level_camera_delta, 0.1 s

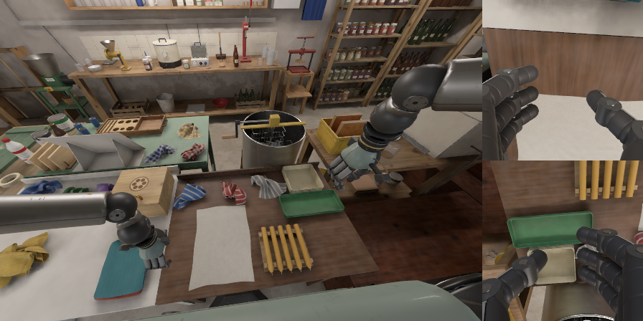R 338 426 320, 0 100 0, -99 0 -11, 30, tips 0 -25 145, 23 23 146, 0 23 146, -23 23 146. L -293 682 167, 0 100 0, -10 0 99, 49, tips 0 34 145, 23 -33 147, 0 -33 147, -23 -33 147. Base. Camera 816, 0 73 69, 100 0 0

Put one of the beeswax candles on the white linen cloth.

R501501500500501500501t500500500i500500500m500500500r500500500 L500500500500500500501t500500500i500500500m500500500r500500500 B500500500
